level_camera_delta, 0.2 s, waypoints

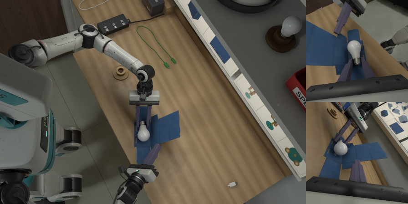R 151 1308 325, 49 29 82, 69 -70 -16, 0. L 89 1355 445, 2 82 -57, -100 0 -3, 34. Base. Camera 1373, 9 92 38, 100 -10 0

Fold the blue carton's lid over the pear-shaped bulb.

R504496499500500507500 L497521502503499501499 B500500500
